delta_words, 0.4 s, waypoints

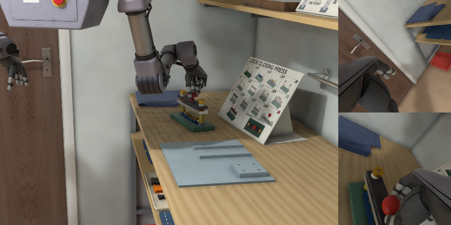R 104 459 1933, -1 100 -1, 44 1 90, 34, tips 14 24 124, 23 74 125, 5 72 125, -11 40 59, -27 38 54. L -606 415 1859, 0 100 0, -21 0 -98, 96, tips 15 12 123, 26 -105 124, 5 -106 125, -16 -106 122, -40 -102 103. Base. Camera 589, 0 27 96, 100 -1 0

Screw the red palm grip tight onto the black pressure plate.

R right 1 away 4 cw 47 tipright 1 close 15t503517496i499495499m500494498r500501498l500501499 L away 1 tipaway 0t500500500 B500500500
